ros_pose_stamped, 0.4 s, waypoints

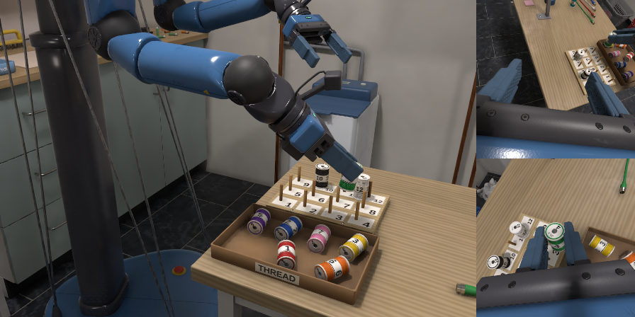R 520 -375 920, 75 9 -66, 12 -99 -1, 27. L 510 -44 1037, 54 -64 -54, -75 -66 3, 94. Base. Camera 398 -1051 1226, -9 91 -40, 100 9 0
right_pose: {position: {x: 0.5202, y: -0.3747, z: 0.9205}, orientation: {x: -0.908, y: -0.051, z: -0.414, w: 0.029}}
right_gripper: {position: 0.0266}
left_pose: {position: {x: 0.5103, y: -0.0443, z: 1.0370}, orientation: {x: 0.801, y: -0.357, z: 0.431, w: 0.210}}
left_gripper: {position: 0.0940}
base: {forward: 0.0000, left: 0.0000, turn_left: 0.000}

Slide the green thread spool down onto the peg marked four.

right_pose: {position: {x: 0.5392, y: -0.3639, z: 0.9061}, orientation: {x: -0.866, y: -0.055, z: -0.497, w: 0.032}}
right_gripper: {position: 0.0003}
left_pose: {position: {x: 0.5103, y: -0.0443, z: 1.0372}, orientation: {x: 0.801, y: -0.357, z: 0.431, w: 0.210}}
base: {forward: 0.0001, left: 0.0000, turn_left: 0.000}
